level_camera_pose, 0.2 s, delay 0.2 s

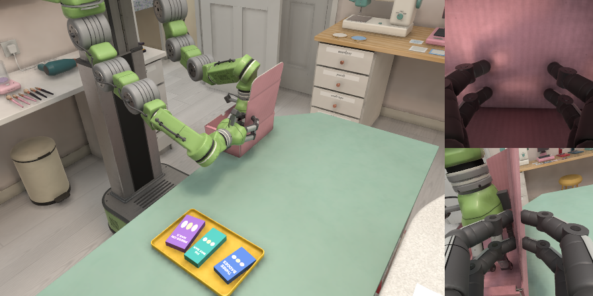R 72 593 1010, 56 13 82, 80 18 -58, 3, tips 19 -11 143, 18 8 142, -18 9 143, -18 -9 143. L 67 700 1108, 0 100 -1, 60 0 80, 64, tips 18 40 146, 18 -40 147, -18 -41 147, -18 40 146. Base. Camera 1517, -2 57 82, 100 3 0
R518648503556513582580518442003t500500500i500500500m500500500r500500500 L517675527500600499560500580064t500500500i500500500m500500500r500500500 B500500500

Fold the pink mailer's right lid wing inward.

R518648502556513582580518442000t500514493i500479488m500476486r500522488 L514664530500600501559499581066i500499500m500501500r500501500
